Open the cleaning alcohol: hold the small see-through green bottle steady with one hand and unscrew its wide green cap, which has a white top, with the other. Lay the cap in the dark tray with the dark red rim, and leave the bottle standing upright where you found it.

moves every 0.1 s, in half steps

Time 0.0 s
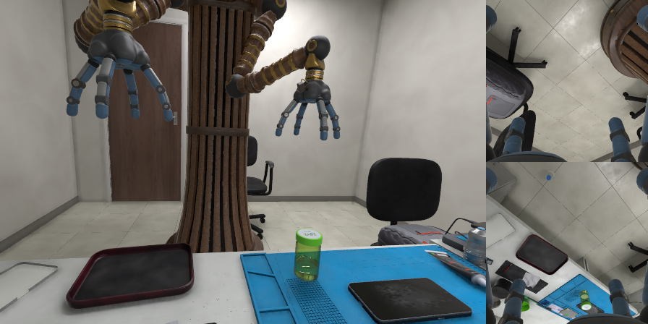C511 R425501390500600500599500516195t500390679i609500679m500609679r391500679e360438471 L559510452500600500401500484195t500610679i610500679m500390679r390500679e490463527

R502498503 L502500503
R502498503
L501502502
Re501504494 L501506502e502508496
Re500508493 L502512503e502514496
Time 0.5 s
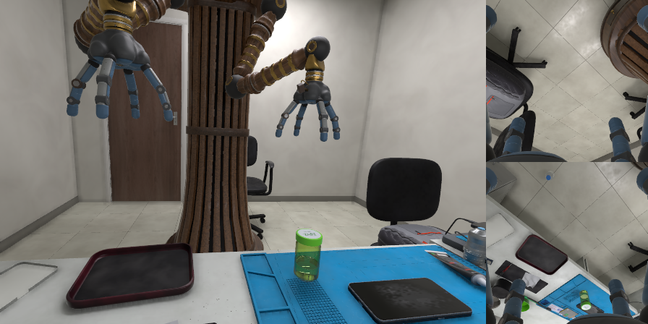C511 R425501390500600500599500516195t500390679i609500679m500609679r391500679e360438471 L559511451500600500401500484195t500610679i610500679m500390679r390500679e490464527

R502496503e499510491 L502516503e501518494
Re499510491 L501518502e501518494
Re501514490 L501520502e502522496
Re500516488 L502524503e502526496
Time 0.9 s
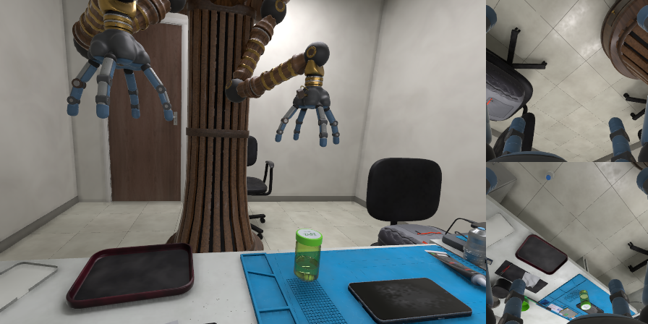C511 R425501390500600500599500516195t500390679i609500679m500609679r391500679e359442470 L559516451500600500401500484195t500610679i610500679m500390679r390500679e490468527

Re500518488 L502528503e501528497
R501496502e499520487 L501530502e501532497
Re499522487 L501532502e502534496
Re499524487 L502536503e502538496
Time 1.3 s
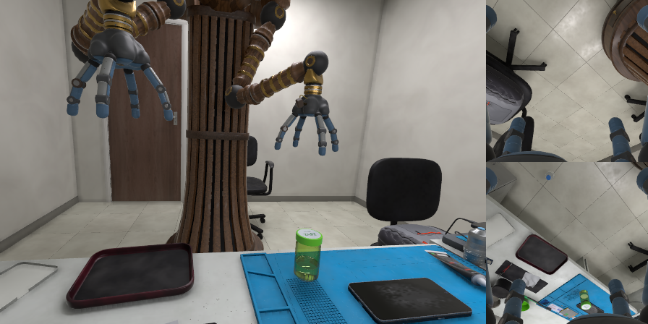C511 R425501390500600500599500516195t500390679i609500679m500609679r391500679e358446469 L559522451500600500401500484195t500610679i610500679m500390679r390500679e490475527

Re498524485 L502538503e501538497
Re498524485 L499540503e501540497
Re498524485 L499540503e501540497
Re499524484 L502542503e501540497
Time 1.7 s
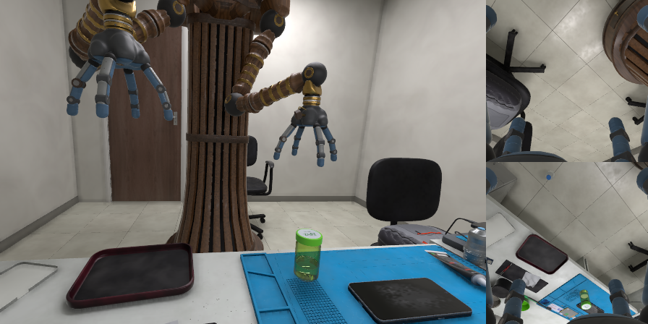C511 R425501390500600500599500516195t500390679i609500679m500609679r391500679e357452466 L559532452500600500401500484195t500610679i610500679m500390679r390500679e490484527

Re499524484 L502544503e502540496
Re499524484 L501544502e501540497
Re499524484 L501544502e501540497
Re499522484 L501544502e501540497
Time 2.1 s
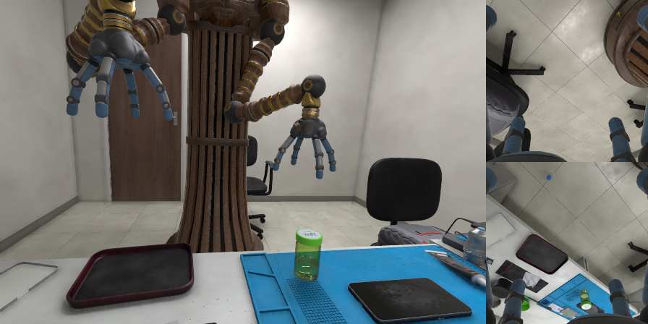C511 R425501390500600500599500516195t500390679i609500679m500609679r391500679e356458464 L559542452500600500401500484195t500610679i610500679m500390679r390500679e490493527

Re501522483 L501542502e503540498
Re502522485 L501540502e503540498
Re502522485 L502538503e501540497
Re499522484 L500540504e501540497
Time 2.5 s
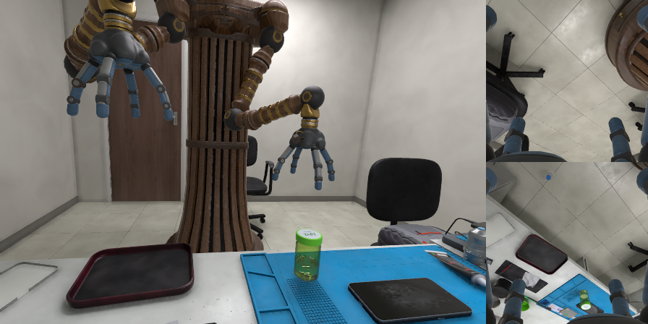C511 R425501390500600500599500516195t500390679i609500679m500609679r391500679e356463461 L559551452500600500401500484195t500610679i610500679m500390679r390500679e490502527

Re499522484 L499540503e501540497
Re502522485 L501538502e502540496
R502500503e502520485 L501534502e501540494
Re501520483 L501532502e501540494
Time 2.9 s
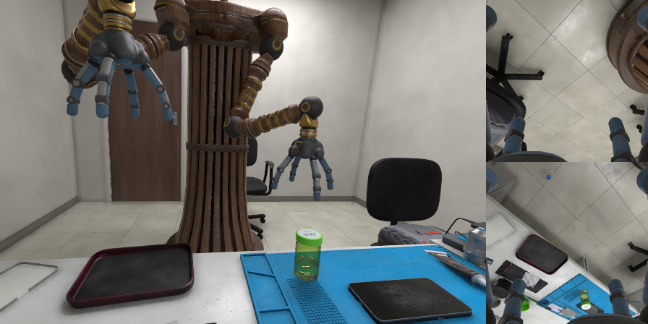C511 R425501390500600500599500516195t500390679i609500679m500609679r391500679e355468458 L559560452500600500401500484195t500610679i610500679m500390679r390500679e490511527

Re499516484 L501530502e501540494
Re498508485 L502528503e502532496
R501498502e494502487 L502524503e502526496
Re495500489 L501520502e502520496
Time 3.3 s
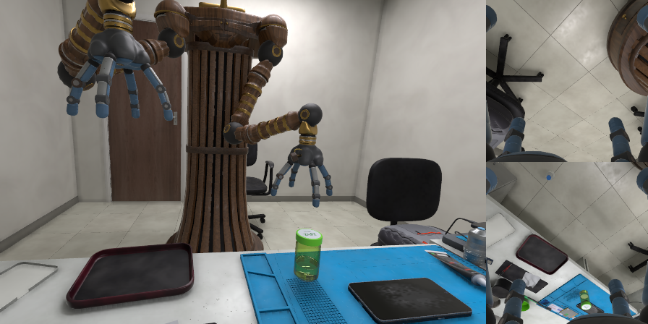C511 R425501390500600500599500516195t500390679i609500679m500609679r391500679e354470455 L559565452500600500401500484195t500610679i610500679m500390679r390500679e490518527

Re497502492 L501518502e502518496
L502514503e502514496
L502510503e501510497
R502500503 L501506502e501506497
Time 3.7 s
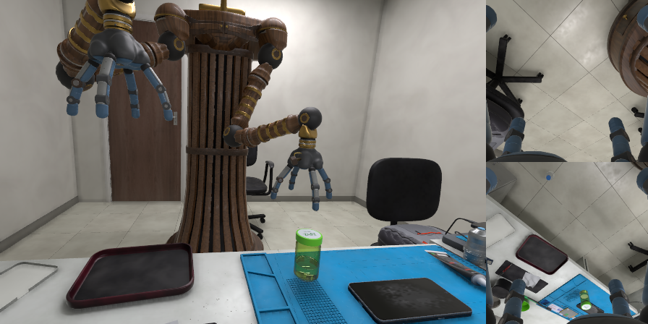C511 R425501390500600500599500516195t500390679i609500679m500609679r391500679e354471454 L559568452500600500401500484195t500610679i610500679m500390679r390500679e490521526

hold
hold
hold
R509500504500514500500t500505500i495500500m500495500r505500500e496484493 L500498496496498500500t500494500i494500500m500506500r506500500
R518502505500530500500t500511500i489500500m500489500r511500500e496480490 L498492485488496500500t500489500i489500500m500511500r511500500
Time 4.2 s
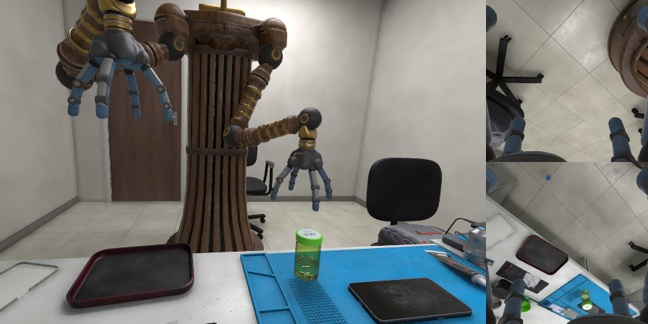C511 R425501390500600500599500515195t500391679i609500679m500609679r391500679e353470454 L559568451500600500401500484195t500610679i610500679m500390679r390500679e490521526

R530502507500554500500t500511500i489500500m500489500r511500500e514498489 L493486467478494502500t500489500i488500500m500512500r512500500
R542504511500576500500t500509500i489500500m500489500r511500500e535518488 L488480451468492506500t500491500i489500500m500511500r511500500
R551506513500584500500t500506500i489500500m500489500r511500500e539520487 L484474437459488507500t500494500i489500500m500511500r511500500
R550506511498586501500t500505500i489500500m500489500r511500500e534512486 L482470426453486508500t500495500i489500500m500511500r511500500
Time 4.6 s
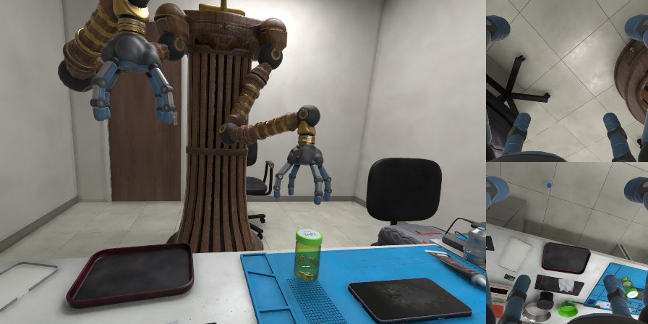C511 R434503392500600500592500461169t500405679i593500679m500593679r406500679e358472452 L556564440498597477403492478168t500595679i593500679m500407679r407500679e483518525

R548504512500586500500t500506500i489500500m500489500r511500500e531506485 L482466422449486513500t500495500i489500500m500511500r511500500
R548504512500584500500t500507500i489500500m500489500r511500500e531506485 L482466419447488514500t500493500i489500500m500511500r511500500
R548506512500584500500t500508500i489500500m500489500r511500500e532506487 L482470415447488517500t500492500i489500500m500511500r511500500
R548506512500584500500t500508500i489500500m500489500r511500500e532506487 L482472415446490520500t500491500i488500500m500511500r512500500
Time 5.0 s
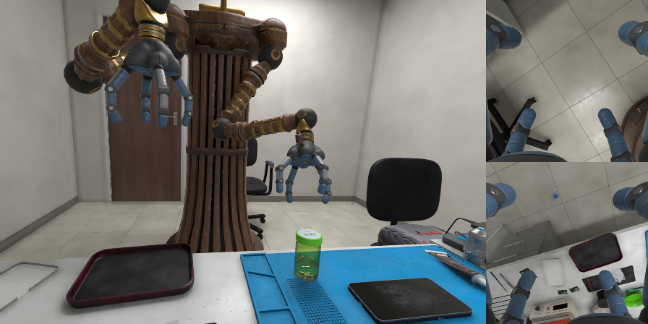C511 R443504394499600500556500417150t500412679i582500679m500582679r418500679e365473449 L552557423493584447406476475150t500588679i581500679m500419679r419500679e475513522

R547504511499586498500t500509500i489500500m500489500r511500500e530504488 L482474415447492521500t500491500i488500500m500512500r512500500
R548504512499586498500t500509500i489500500m500489500r511500500e533506489 L481478413448494523500t500491500i488500500m500512500r512500500
R548506512500584500500t500509500i488500500m500488500r512500500e533506489 L480482411448494526500t500491500i488500500m500512500r512500500
R548506512500584500500t500509500i488500500m500488500r512500500e535506488 L481488410449498527500t500491500i488500500m500512500r512500500
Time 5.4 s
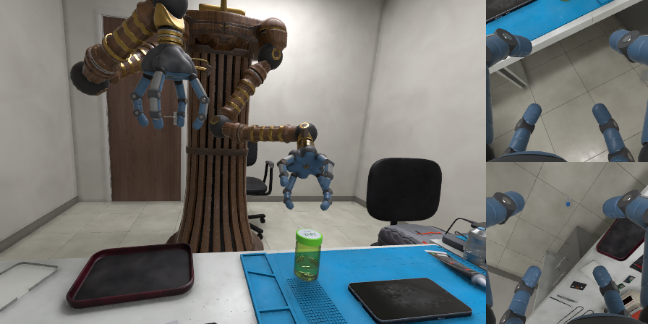C511 R453505396500600500493500400126t500423679i569500679m500569679r431500679e372474446 L547551402484557419414452483125t500577679i567500679m500432679r433500679e474510518

R548506512499586498500t500509500i488500500m500488500r512500500e534506490 L481494410451500528500t500491500i488500500m500512500r512500500
R548506512499586498500t500511500i487500500m500487500r512500500e534506490 L482498415456502528500t500489500i488500500m500512500r512500500
R548506512500584500500t500512500i487500500m500487500r513500500e537506491 L482502422459504525500t500488500i487500500m500513500r513500500
R548504512500584500500t500512500i487500500m500487500r513500500e539504490 L487502435472502515500t500488500i487500500m500513500r513500500
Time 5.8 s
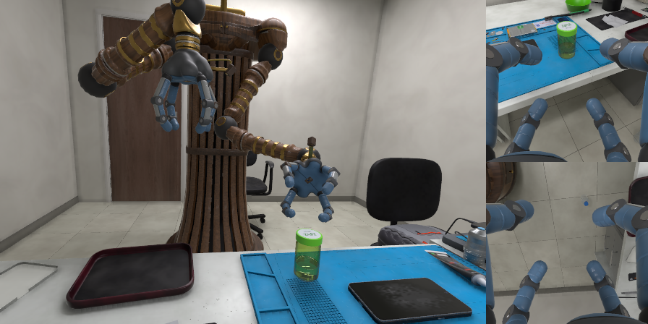C511 R463507398500600500434500425099t500435679i554500679m500554679r446500679e380476444 L543549382475523406426433503098t500565679i553500679m500447679r447500679e482511510

R548504512498584501500t500513500i487500500m500487500r513500500e537504491 L489500445t500487500i494500500m500506500r506500500
R538504512497568499500t500513500i494500500m500494500r506500500e524496490 L490498461t500487500i494500500m500506500r506500500
R524502508499544498500t500513499i494500499m500494499r506500499e507484489 L492498476t500487500
R510498505499522498500t500507499i496500499m500496499r504500499e499484491 L496498490t500494498i489500497m500511497r511500497
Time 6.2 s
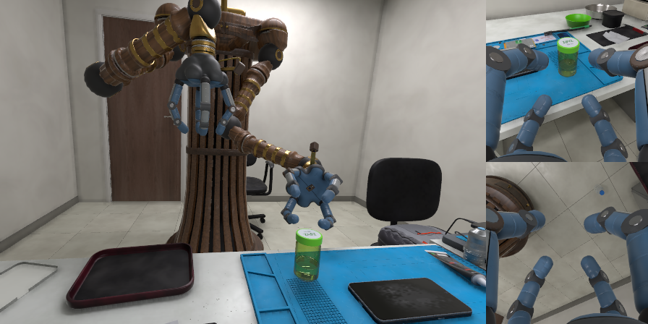C511 R473508400499600500403499474068t500453679i541500679m500541679r458500679e385475442 L541549370474514404429430509070t500546679i543500679m500457679r457500679e485510505

Rt500510496i482500493m500482493r519500493 Lt500498500i499500500m500501500r501500500
Rt500503500i499500500m500499500r501500500 Lt500498500i501500500m500499500
Rt500502501 Lr496500501
R501500502500500500500t500500502
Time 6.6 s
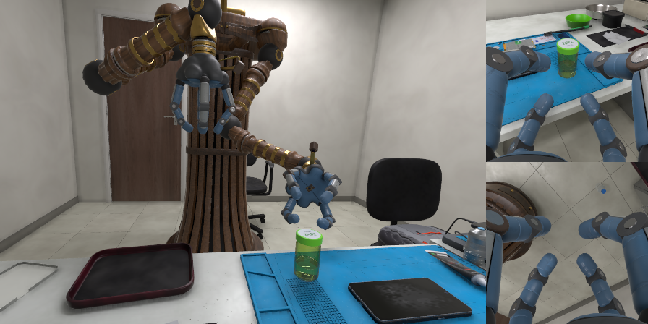C511 R473508400500600499403500477055t500460678i535500678m500535678r465500678e385474441 L540549370474514404429430509064t500543679i541500679m500459679r459500679e485510505

Rt500505498i493500497m500493497r507500497
Rt500502500i501500500m500501500r499500500
Ri502500501m500502501r498500501
L500496504
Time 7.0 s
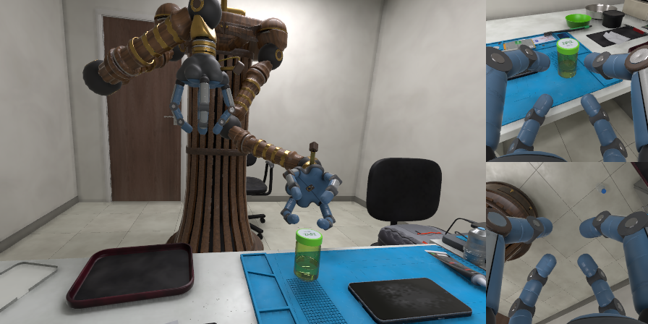C511 R473508400500600500403500477054t500462678i536500678m500536678r464500678e385474441 L540549370474514404429430509064t500542679i541500679m500458679r459500679e485510505

hold
L501498502
hold
Lt500520500i512500500m500489500r489500500
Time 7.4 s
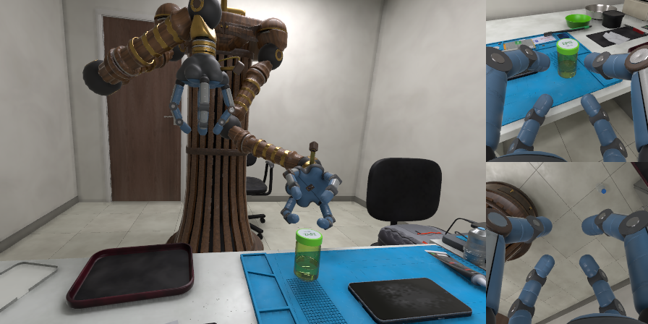C511 R473508400500600499403500477057t500462679i538500679m500538679r462500679e385474442 L540549370474514404429430509064t500542679i541500679m500458679r459500679e485510505

Lt500530504i519500504
Lt500530502i519500503m500489500r488500500
Lt500530499i519500502m500494500
Lt500530496i519500501
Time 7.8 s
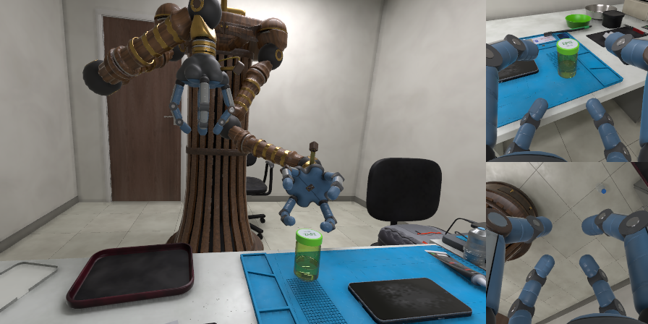C511 R473508400500600499403500477057t500462679i538500679m500538679r462500679e385474442 L540549370474514404429430509105t500572682i559500682m500447679r447500679e484510505

Lt500530494i519500500r499500500
Lt500529491i519500499
Lt500527490i520500498
Lt500520492i520500497
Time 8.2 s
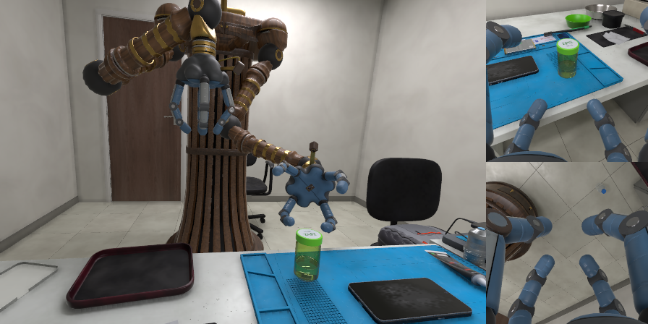C511 R473508400500600499403500477057t500462679i538500679m500538679r462500679e385474442 L540549370474514404429430509150t500615672i585500682m500446679r445500679e484510505

Lt500514495i519500496
Lt500510496i519500495
Lt500509496i519500494
Lt500509495i519500493
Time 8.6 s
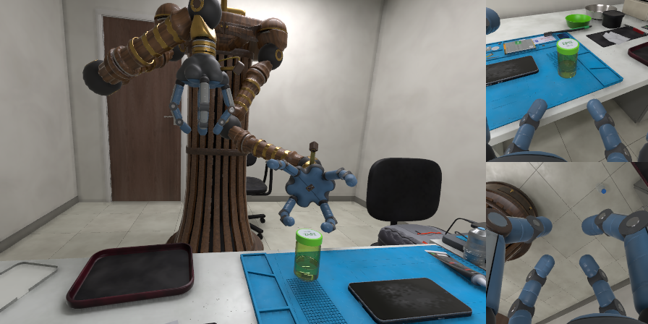C511 R473508400500600499403500477057t500462679i538500679m500538679r462500679e385474442 L540549370474514404429430509166t500632666i609500677m500445679r445500679e484510505

L499500498t500509495i518500492
L496500486t500508495i518500490
L491502468t500507495i517500490
L488506446t500507495i513500492
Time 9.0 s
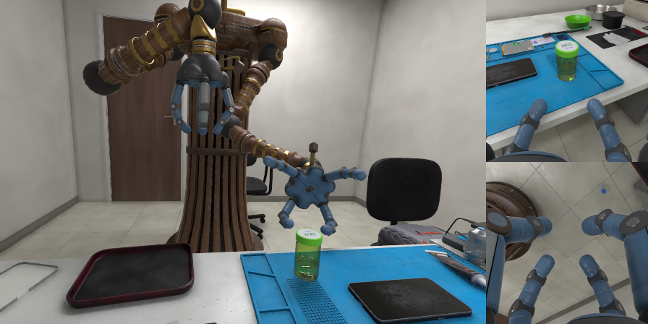C511 R473508400500600499403500477057t500462679i538500679m500538679r462500679e385474442 L539549367474514404429430509176t500641660i628500668m500445679r445500679e486509502

L483508435t500507495i509500495
L481508432t500507495i505500497
L483506435
L486504443t500500499e524472452
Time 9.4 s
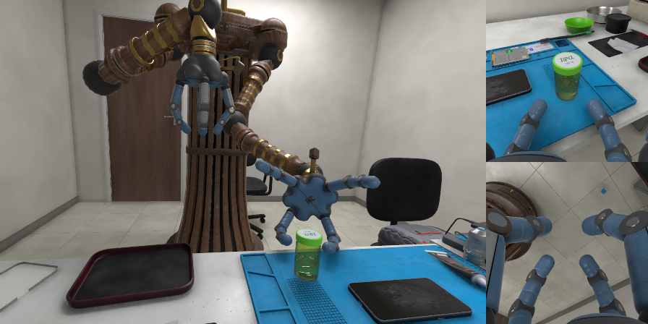C511 R473509400500600499403500477057t500462679i538500679m500538679r462500679e385474442 L535551352474513404429430510184t500650654i639500661m500445679r445500679e490505493

L487504454t500498501
L489502464t500496502
L494504475t500494504
L497500483t500494503
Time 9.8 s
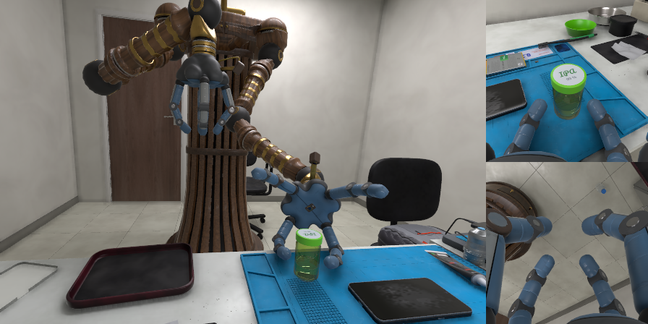C511 R473509400500600499403500477057t500462679i538500679m500538679r462500679e384474442 L533553342474513404429430509181t500647655i640500661m500445679r445500679e494501486

L499498491
hold
L501498502
L499498503
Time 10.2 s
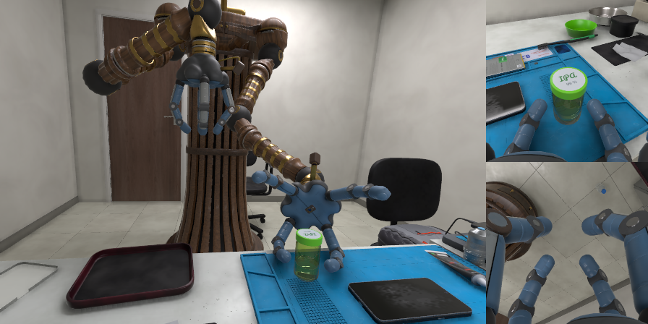C511 R473508400500600499403500477057t500462679i538500679m500538679r462500679e384474442 L532553340474514404429430509176t500642658i640500661m500445679r445500679e495500485

hold
Lm500508502r508500502
hold
Lm500508502r508500502
